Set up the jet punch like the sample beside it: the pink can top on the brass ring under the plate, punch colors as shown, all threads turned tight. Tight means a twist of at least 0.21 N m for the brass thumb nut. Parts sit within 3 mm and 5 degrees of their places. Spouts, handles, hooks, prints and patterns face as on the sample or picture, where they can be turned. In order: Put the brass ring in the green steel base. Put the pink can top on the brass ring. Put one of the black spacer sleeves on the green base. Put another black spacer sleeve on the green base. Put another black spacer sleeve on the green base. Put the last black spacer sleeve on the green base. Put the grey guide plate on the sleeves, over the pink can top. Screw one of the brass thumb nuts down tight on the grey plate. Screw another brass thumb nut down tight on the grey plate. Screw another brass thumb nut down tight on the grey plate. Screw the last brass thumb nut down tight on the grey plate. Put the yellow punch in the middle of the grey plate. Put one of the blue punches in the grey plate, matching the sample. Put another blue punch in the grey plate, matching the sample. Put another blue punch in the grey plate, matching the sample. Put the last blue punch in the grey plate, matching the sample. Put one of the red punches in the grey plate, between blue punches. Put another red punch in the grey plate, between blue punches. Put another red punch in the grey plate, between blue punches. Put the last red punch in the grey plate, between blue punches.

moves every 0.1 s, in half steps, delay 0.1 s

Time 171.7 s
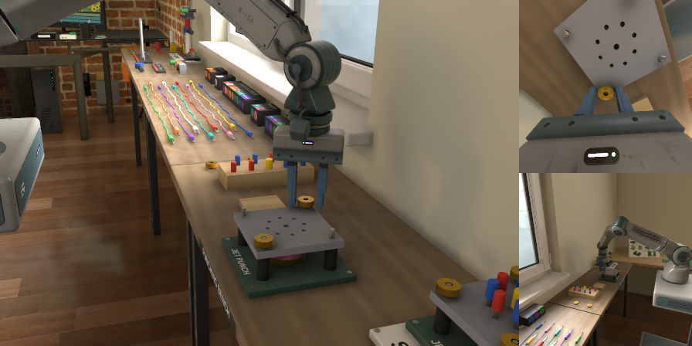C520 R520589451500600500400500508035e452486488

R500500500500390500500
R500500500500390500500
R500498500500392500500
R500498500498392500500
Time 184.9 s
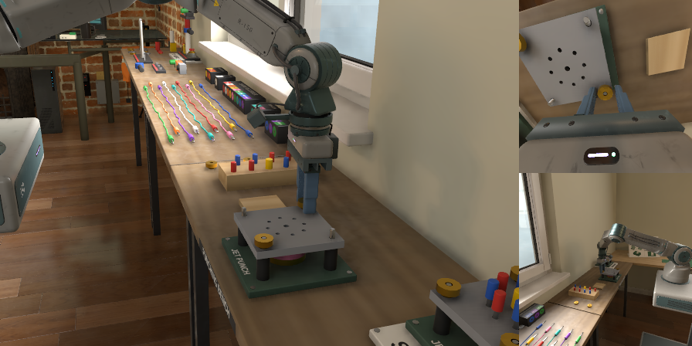C520 R519590450500600500465500594035e452495495

R502498500500390500500e503476480
R500500498500390500500
R500500500500390500500
R500500500500390500500e501478478
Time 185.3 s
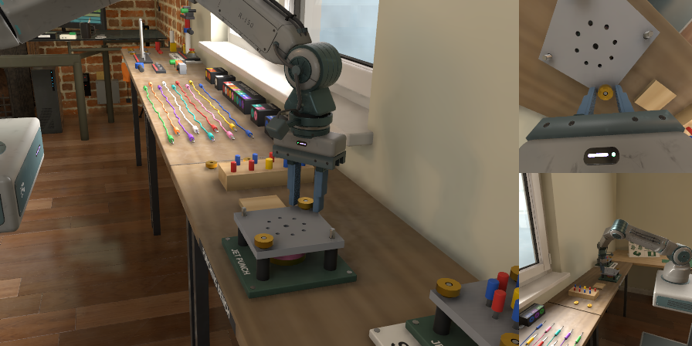C520 R519590451500600500408500539035e453489490

R500498498500390500500
R500500500500392500500
R500498500500392500500e502476474
R500500500500390500500
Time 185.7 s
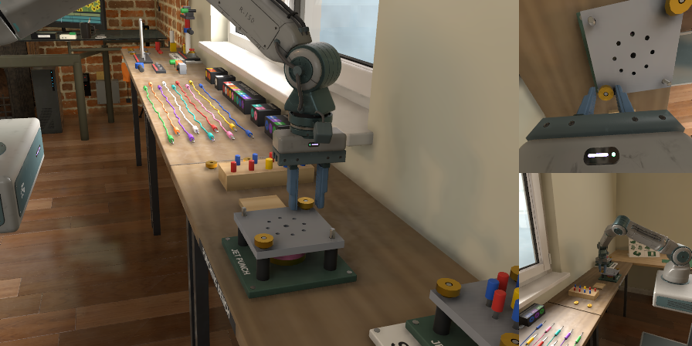C520 R520590450500600500408500461035e453484485

R500500500500390500500
R500500500500390500500
R500498500500390500500e502482472
R500498500500392500500
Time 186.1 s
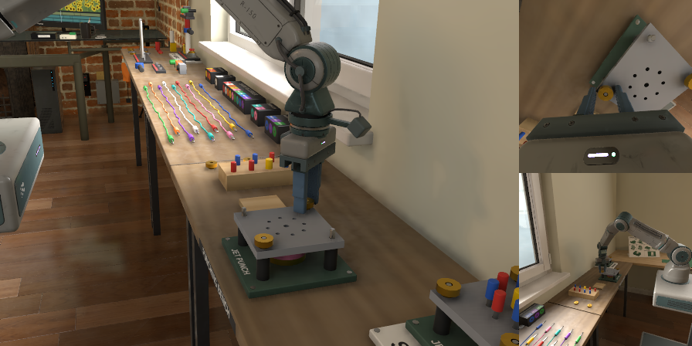C520 R520590450500600500466500406035e453479478

R500500500500392500500
R500500498498390500500
R500500498498390500500
R500500500500392500500
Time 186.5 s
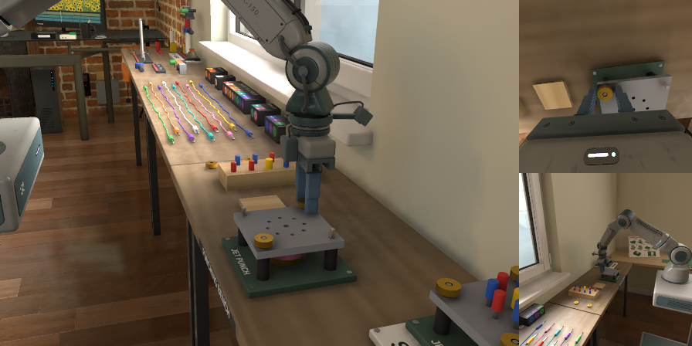C520 R520590450500600500544500410035e454475470

R500500500500392500500e501488466
R500498500500398500500
R500498500500412500500
R500500498500448500500
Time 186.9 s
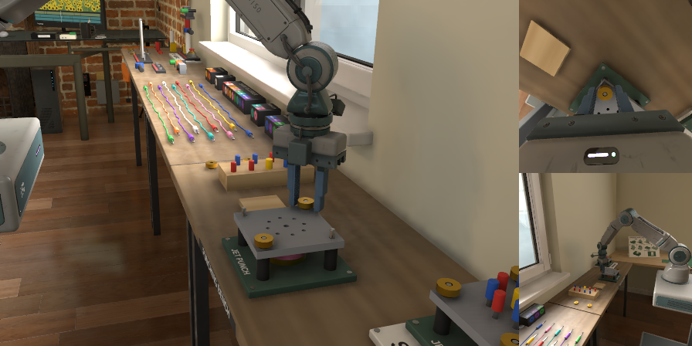C520 R520589450500600500593500463035e454473463

R500500500500482500500
hold
hold
R498500498500534500465
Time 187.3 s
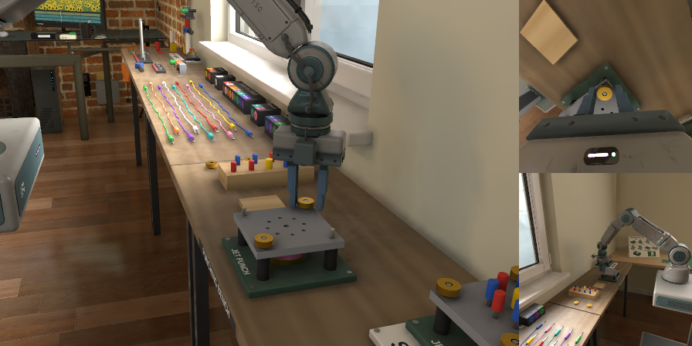C520 R520589451500600500596500471035e454473462

R498502500500570500500
R500502500500592500500e500514538
R502502500500600500500
R502502500500602500500
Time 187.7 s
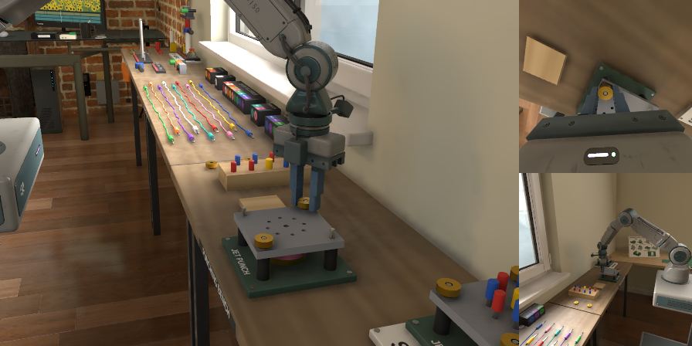C520 R519589450500600500569500428026e454474467

R502502500500602500500
R502502500500602500500
R502502500500604500500e498520540
R502502500500604500500
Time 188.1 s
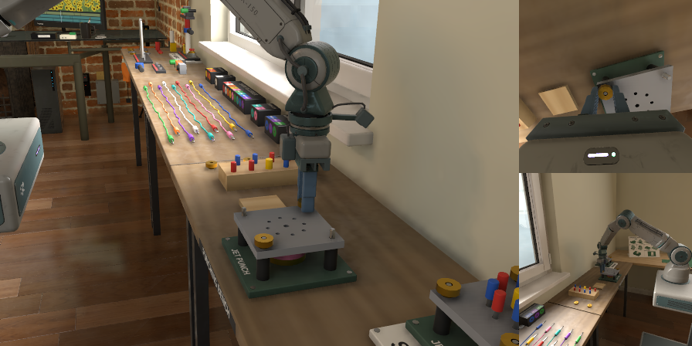C520 R519590450500600500492500400026e453478476

R500502500500604500500
R500502500500602500500
R500502500500602500500
R500502500500602500500e499528534
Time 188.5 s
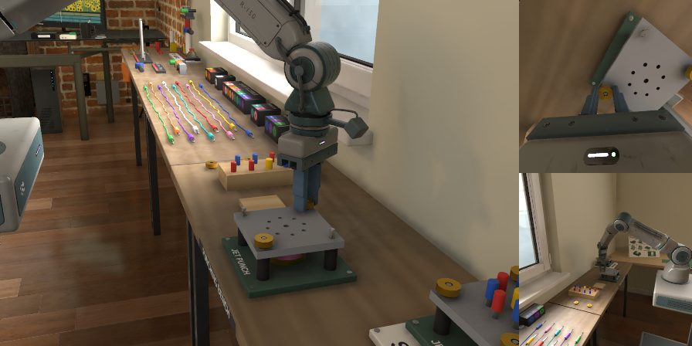C520 R519590450500600500432500427025e453481481

R500502500500602500500
R500502500500596500500
R500502500500582500500
R500502500500550500500
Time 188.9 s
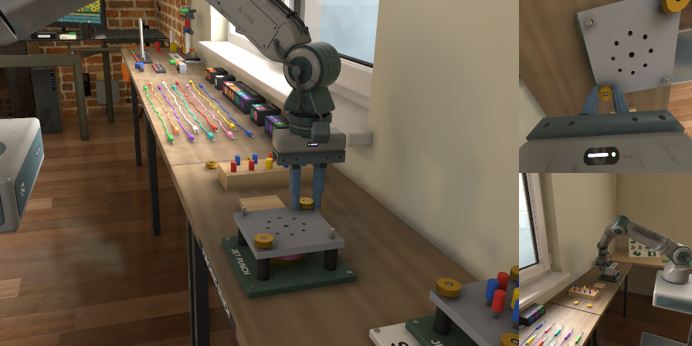C520 R519590450500600500400500496025e453486488

hold
hold
hold
R500502502500534500500
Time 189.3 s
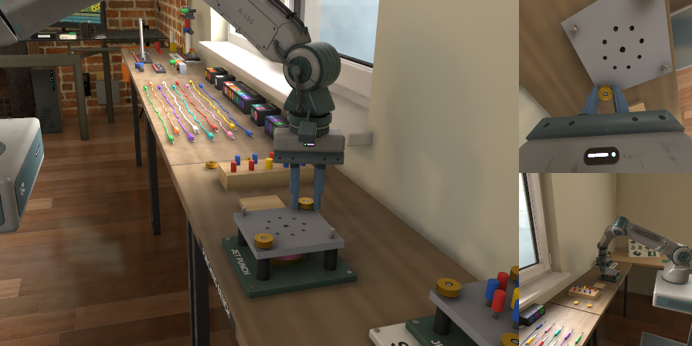C520 R519590450500600500400500504025e453487488

R500502502500570502500e501522518
R500502502500584500500
R500502502500580500500
R500502500500554500500
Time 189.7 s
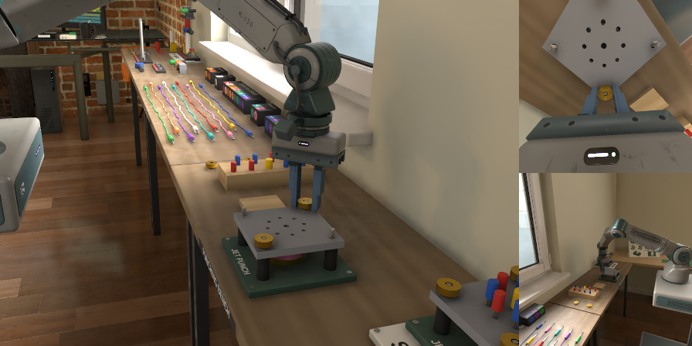C520 R519590450500600500413500549027e452490491

hold
hold
R500502500500502500500
hold
R500502500500506500500
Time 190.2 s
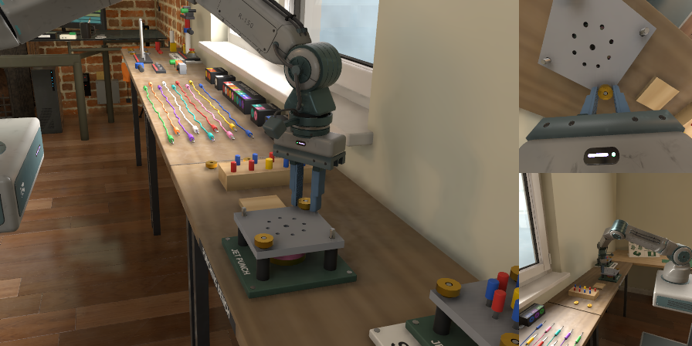C520 R520590450500600500421500562027e452491492

R500502500500532500500e501512508
R500502500500554500511
R500502500500542500500
hold
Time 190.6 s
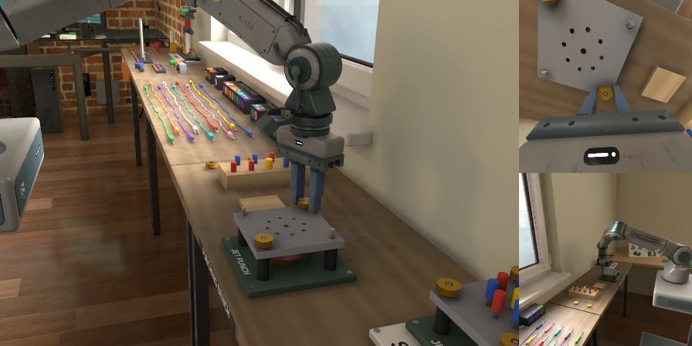C520 R520590450500600500439500579038e452493493

hold
R500496500
R497482504500498500500
R492466511500492500500
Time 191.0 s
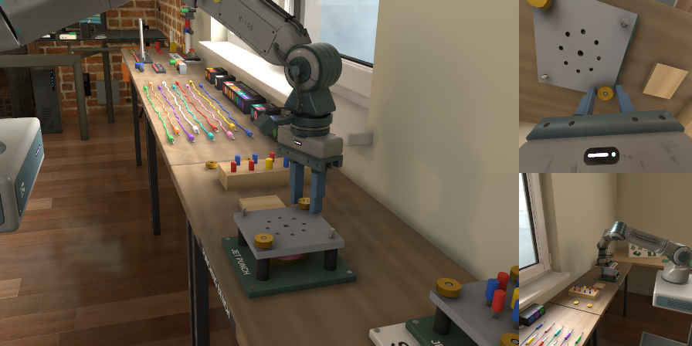C520 R519589451500600500441500581038e452492494

R483462532500478500500
R471470554500462500510e460468532
R459486577500448500500e451468543
R451500589500440500500e447468542
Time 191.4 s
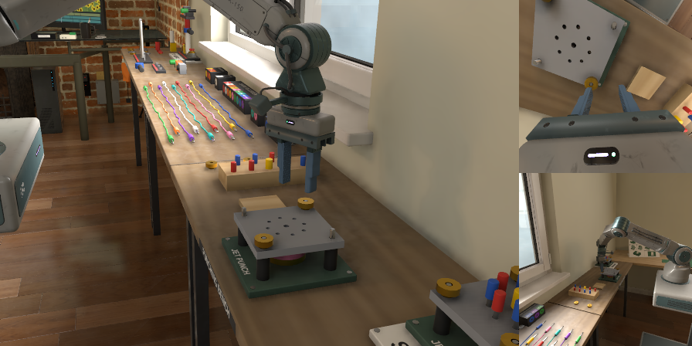C520 R514582461500600500422500563048e444485500

R448506595500436500500e445470540
R450508595500434500500e446474536
R450506595500434500500e446474532
R448508595500436502500e449476528
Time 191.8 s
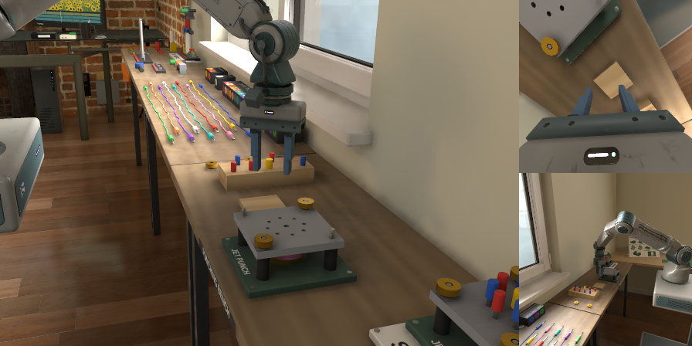C520 R504584479501600500403501525048e435480506

R448508595500436502500e449480526
R449508593500436500500e452484525
R450506595500436500500
R450506595500436500500
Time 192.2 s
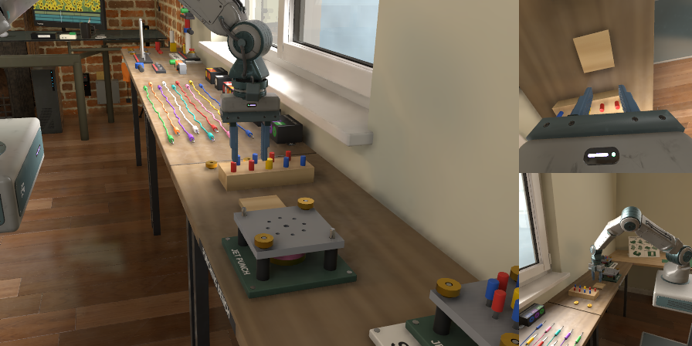C520 R492586502500600500404500472048e421475513

R451508593502436500500
R451512593502436500500
R451520591500438500500
R451528589500440500500e470514526
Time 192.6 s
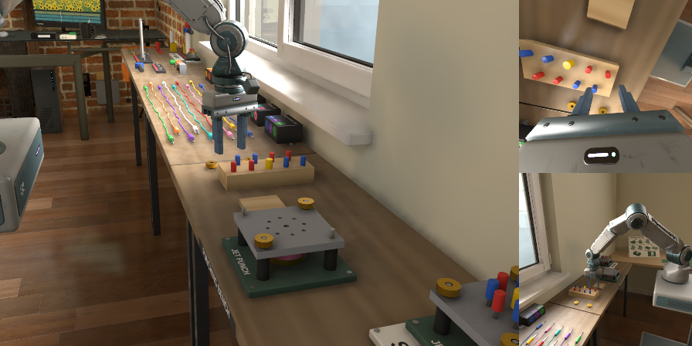C520 R481588522500600500428500431048e413473517

R454538586500442500500
R459544579500446500500
R468542560500458500500
R478536539500472500500
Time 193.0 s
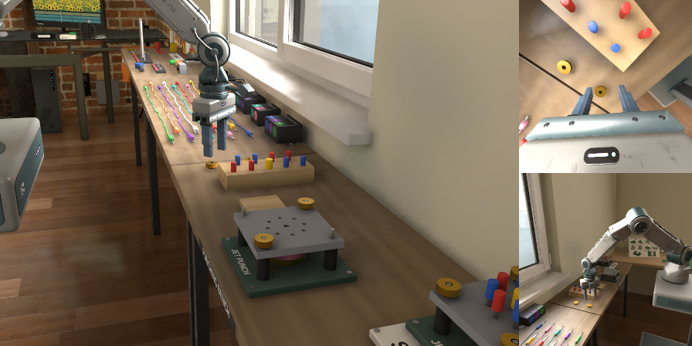C520 R473596537500600500457500410048e410477521

R489520520
R497506508502496500500
hold
hold
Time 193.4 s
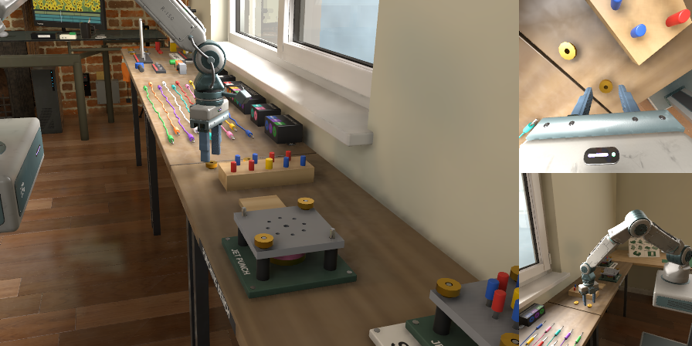C520 R471600541500600500465500406048e410480523

hold
hold
R501520496
R501538496
R500534498
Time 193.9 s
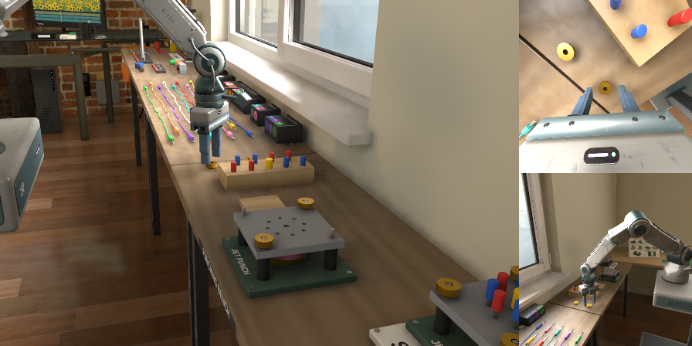C520 R471604541500600500465500406048e411482523

R500516500500500500460
R498504500500500500460
R500502500500500500469
R500500500
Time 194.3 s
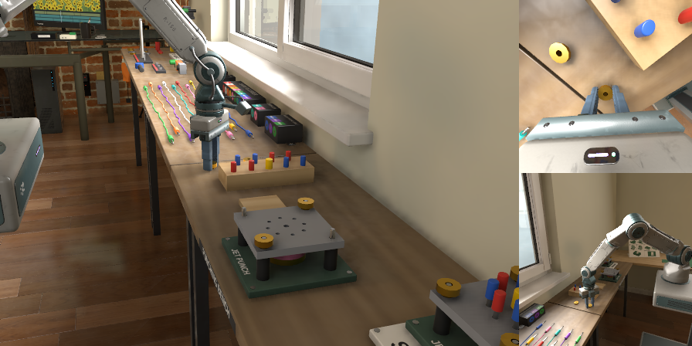C520 R471606541500600500465500406025e412484524

R500498498
R502482490500494500500
R505464479500486500500
R511450457500474500500
R516446438500460500500e511446459
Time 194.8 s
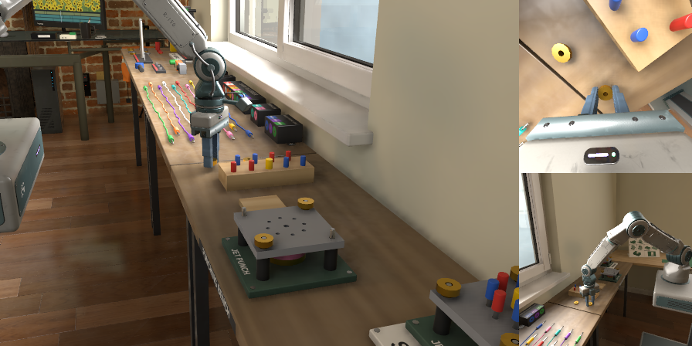C520 R472601537500600500472500404025e413477520

R519454420500448500500
R521468408498440500500
R522480402498436500500
R522484400498436500500
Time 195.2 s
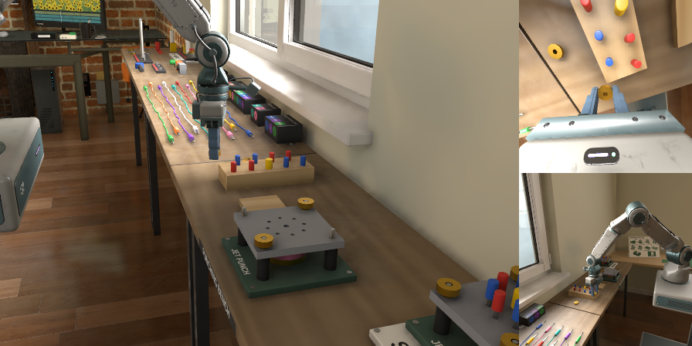C520 R476592520500600500511500401025e419466507

R524486401500436500500
R524486401500434500500
R524488401498434500500e537476431
R522488400498434500500e533480432
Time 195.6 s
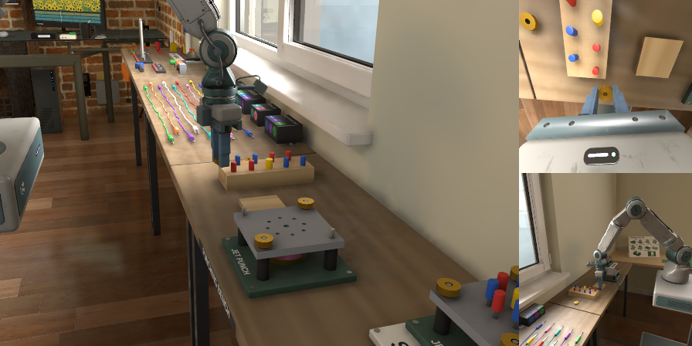C520 R481589499500600500556500417025e428460491

R522486400500434500500e530480426
R522486400500434500500e529482422
R524486401498434500500
R524488401498436500500
